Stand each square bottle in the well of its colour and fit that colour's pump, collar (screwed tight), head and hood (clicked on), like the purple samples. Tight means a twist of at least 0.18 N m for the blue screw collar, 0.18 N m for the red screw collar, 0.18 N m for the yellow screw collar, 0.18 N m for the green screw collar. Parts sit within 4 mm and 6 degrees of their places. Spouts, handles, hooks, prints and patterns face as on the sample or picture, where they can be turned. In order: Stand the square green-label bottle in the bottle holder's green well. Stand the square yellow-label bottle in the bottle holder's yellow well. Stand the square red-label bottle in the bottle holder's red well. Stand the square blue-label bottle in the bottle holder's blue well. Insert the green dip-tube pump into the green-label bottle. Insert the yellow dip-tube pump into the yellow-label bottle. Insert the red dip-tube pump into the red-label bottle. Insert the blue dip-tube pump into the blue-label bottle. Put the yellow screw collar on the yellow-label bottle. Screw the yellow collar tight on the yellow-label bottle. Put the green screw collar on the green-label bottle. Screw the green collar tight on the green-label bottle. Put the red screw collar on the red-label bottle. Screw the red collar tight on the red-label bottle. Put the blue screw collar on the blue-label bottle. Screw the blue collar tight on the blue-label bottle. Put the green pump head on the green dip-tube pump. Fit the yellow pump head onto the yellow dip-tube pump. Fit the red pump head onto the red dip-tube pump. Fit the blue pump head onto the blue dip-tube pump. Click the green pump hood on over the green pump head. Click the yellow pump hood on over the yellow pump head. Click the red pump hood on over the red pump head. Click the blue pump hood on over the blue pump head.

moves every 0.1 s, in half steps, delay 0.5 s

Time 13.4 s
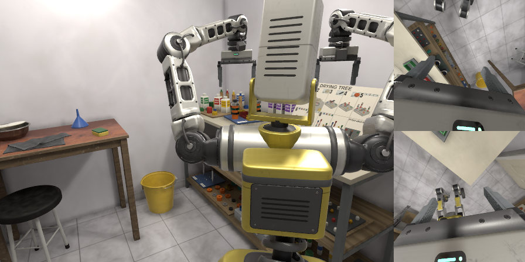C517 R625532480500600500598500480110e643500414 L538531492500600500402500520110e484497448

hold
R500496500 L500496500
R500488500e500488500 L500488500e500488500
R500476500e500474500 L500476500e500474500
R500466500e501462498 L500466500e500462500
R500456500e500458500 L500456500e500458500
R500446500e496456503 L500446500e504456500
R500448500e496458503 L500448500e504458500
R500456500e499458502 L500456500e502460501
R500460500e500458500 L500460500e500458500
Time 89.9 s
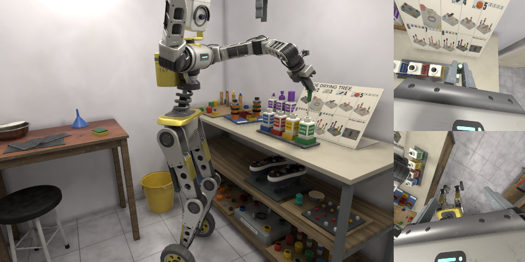C517 R559474486500600500463500407110e490442479 L631544539560576524538500408012e586493596

L499572502
L500562500
L500550500
L498542499
L500540500
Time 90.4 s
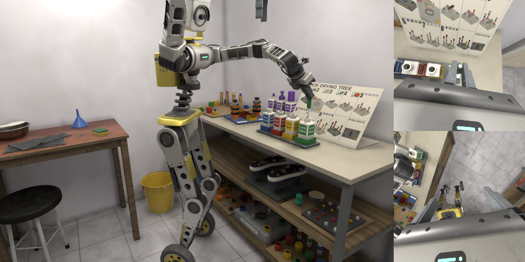C517 R559474486500600500463500407110e490442479 L631557539560576525538500408012e586500595

L500540500
L500532500
L500518500
L500508500
hold
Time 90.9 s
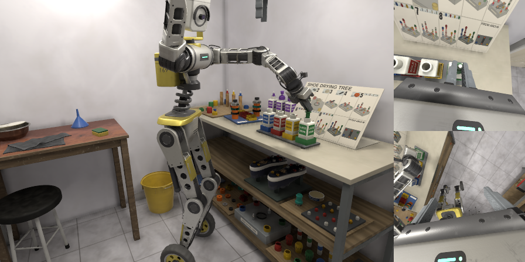C517 R559474486500600500463500407110e490442479 L631570539560576525538500408012e586507594

hold
L500500500501500503518
hold
L500500500500500500500
hold
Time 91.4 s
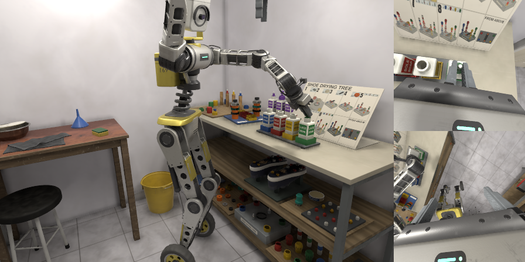C517 R559474486500600500463500407110e490442479 L631575539560576525538500408012e585510593

L500488500
L500466500
L498450508499500502500
L494444524498500504500
L489450548497500505500
L480456573497500505500e522456579
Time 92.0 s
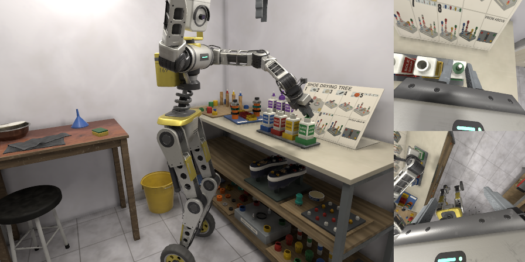C517 R559474486500600500463500407110e490442479 L631575539559577525538500408030e585510593

L475468593499498506500
L473478605498498508500
L472486607497500510500
L471490609498500508500
L470496611498500508500
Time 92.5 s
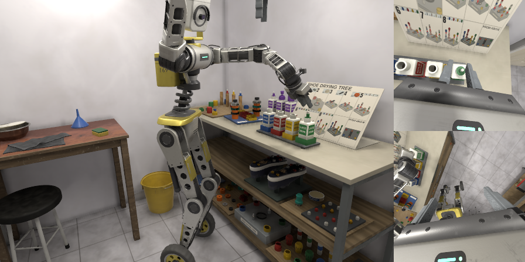C517 R559474485500600500463500407110e490442479 L630563544558578523538500407030e588503601

L470500611498498508500
L470502611498498508500
L470504611498500508500
L470504611498500508500e446504614
L471504609498500508500e436508607
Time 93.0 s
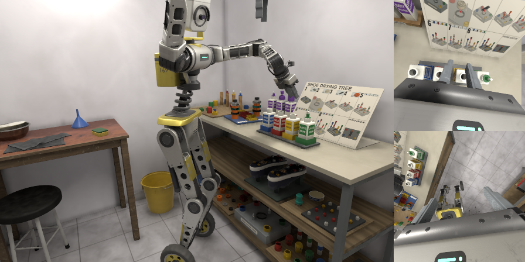C517 R559474486500600500463500407110e491442479 L622557574552582521538500407030e590495636

L471506609497500510500e423514607
L471506609497498510500e412520601
L471506609498498508500
L471508609498500508500
L471506609498500508500
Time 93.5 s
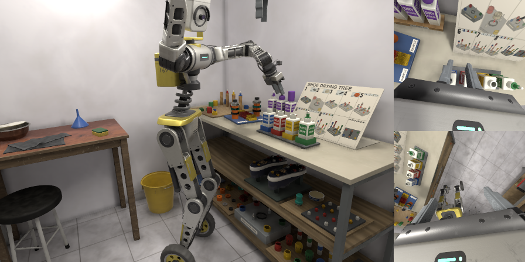C517 R559474486500600500463500407110e491442479 L614557603547586519538500407030e577497666

L470504611498500508500
L469506608498500508500e379536543
L469506608498498508500e383536530
L471506609498498508500e392534517
L471506609496500507500e397526508
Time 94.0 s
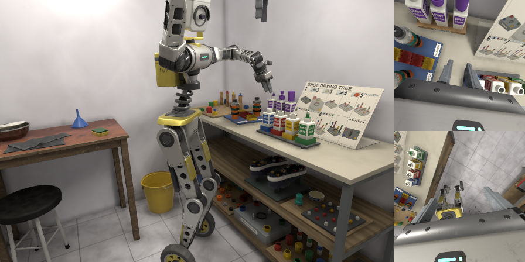C517 R559474486500600500463500407110e490442479 L606559632540590516538500407030e550504689

L471506609496500507500e410522501
L470506611498500508500e423514497
L471506609498500508500e438510493
L471506609499500506500e448510491
L472506607499500506500
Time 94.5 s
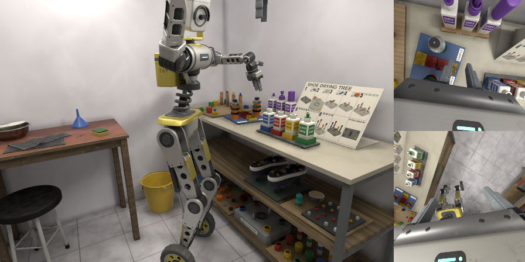C517 R559474486500600500463500407110e491442479 L598560661533593514538500408030e519513696

L471506609498500508500
L471506609498500508500e486498497
L469506608498500508500e492502498
L470508606498500508500
L471508609498500508500
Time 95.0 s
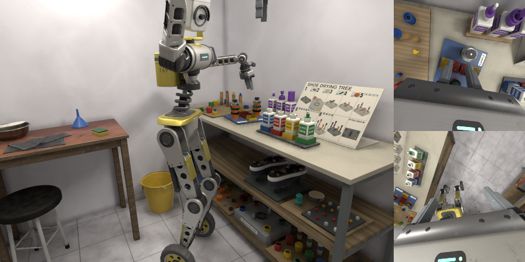C517 R559474486500600500463500407110e491442479 L590562690527596511538500408030e503516695

L471506609498500508500e521496504
L471508609499500506500
L470510606499500506500
L471512604498500508500
L476512591499500506500
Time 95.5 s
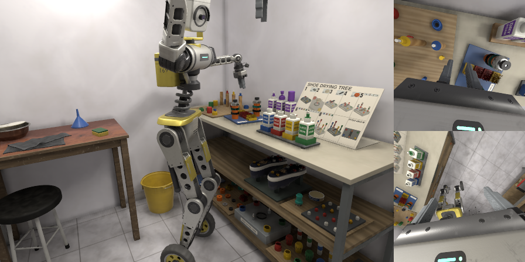C517 R559474486500600500463500407110e491442479 L582564715521597508538500408030e501515694

L483514568500500504500
L490514542
L497512519
L499510506
hold
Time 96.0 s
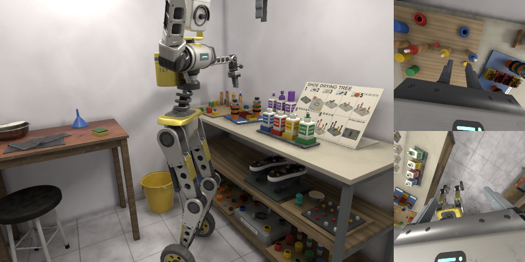C517 R559474486500600500463500407110e490442479 L574566747514599505538499408030e513512696

hold
hold
L503506495
L505514491e496516498
L504524493e498516499
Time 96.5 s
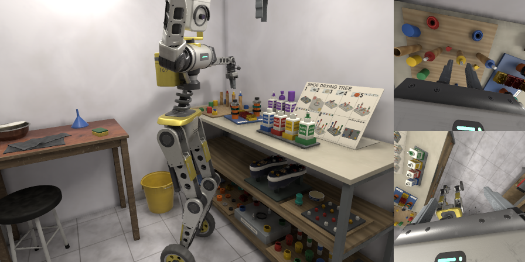C517 R559474486500600500463500407110e490442479 L572569754513599505538500408030e518512696

L502532496
L498532499
L500528500500502500500
L500520500
L500512500
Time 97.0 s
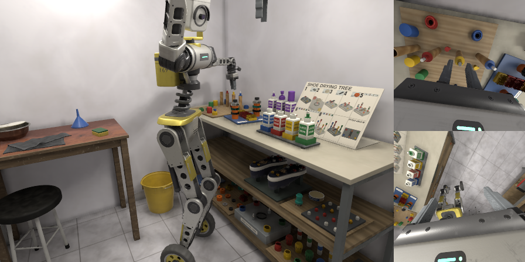C517 R559474485500600500463500407110e491442479 L573572753513599505538500408030e518514696

hold
hold
L500500500500500500470
hold
hold
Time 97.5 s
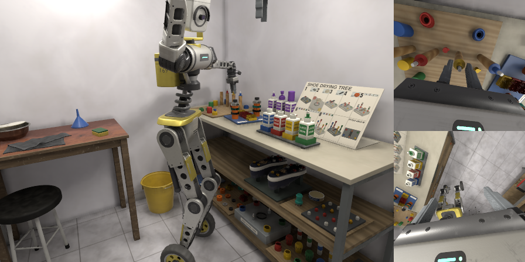C517 R559474486500600500463500407110e491443479 L572579753512599505537500407030e518515696

hold
hold
hold
L500476500
L500450500
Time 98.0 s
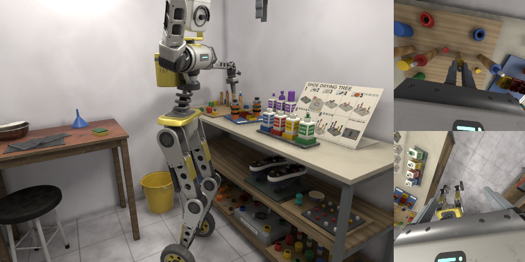C517 R559474486500600500463500407110e491443479 L572579753512599505538500407012e518516696

L500422500
L500404500e496476503
L500396500
L502398496
L504412484
L508430466
L514448442
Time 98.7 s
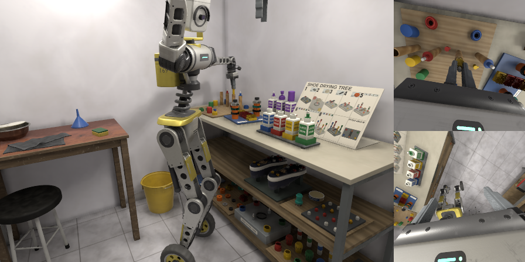C517 R559474486500600500463500407110e491443479 L572566753513599506537500407012e517512696

L519458420498502499500e470508498
L523468402e471508499
L527478395500502500500e470492498
L528488388499504502500
L527492386497504501500e492506498
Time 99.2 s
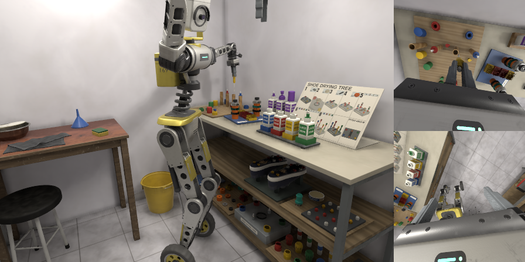C517 R559474486500600500463500407110e491442479 L574542746512599506538501407012e514505697

L526496388e504514500
L528498388498502499500e511510501
L529502387498504499500e520506501
L527504386
L528504388497504501500
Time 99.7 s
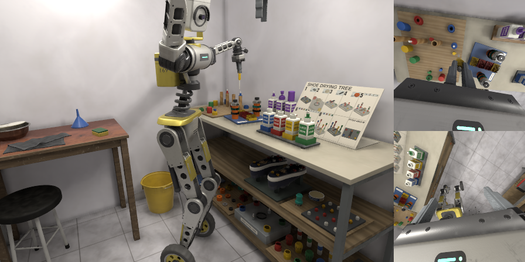C517 R559474485500600500463500407110e491442479 L581537718512599506535501406012e508505696

L527504390
L528502388500504500500
L526504388e564496497
L526504388498502499500e573498493
L527502390497502501500
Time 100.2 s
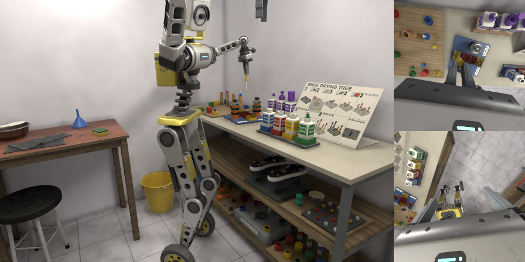C517 R559474486500600500463500407110e490442479 L588537689513599505533501405012e514506697

L527502390498504499500
L527504390500504500500
L527504390
L528504388500502500500
L528504388498502499500
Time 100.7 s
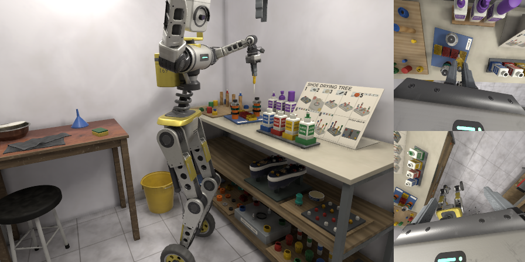C517 R559474485500600500463500407110e491443479 L595538662513599505531501405012e527504696

L527504390498504499500e589492440
L527504390e585486431
L525504389500502500500e581488425
L525506389500504500500e577494416
L527506390e569500414
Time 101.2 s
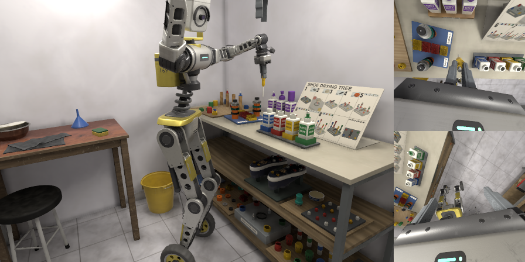C517 R559474486500600500463500407110e491443479 L603539629513599504528501404012e557502685

L527506390498502499500e560502409
L525506389498502499500e552496403
L525508389500504500500
L527506390
L526510392498504499500
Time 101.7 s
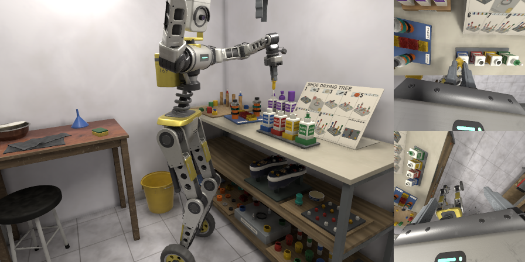C517 R559474486500600500463500407110e490442479 L610540600512599504525501403012e579500664

L525510398
L520512418
L514514442
L508514471
L505512491
